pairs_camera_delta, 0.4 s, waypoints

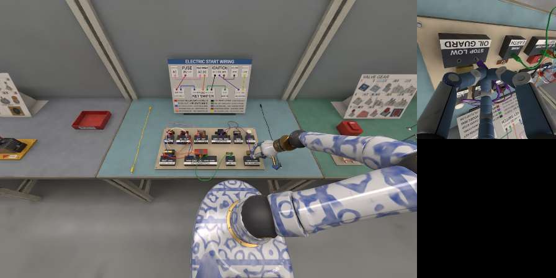R 244 85 763, -49 34 80, -80 -54 -26, 0, tips 0 -8 146, 6 5 143, -7 3 144. Base. Head 0 55. Camera 770, 0 -57 -82

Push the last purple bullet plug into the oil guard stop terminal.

position x=-6 y=+0 z=+19 rotation rx=+0.0 ry=+0.3 rz=-0.1 grip=-1 thumb thumb_x=+0 thumb_y=+3 thumb_z=-1 index index_x=-10 index_y=-4 index_z=-5 middle middle_x=+12 middle_y=-3 middle_z=-6 | base forward=+0 left=+0 turn_left=+0.0
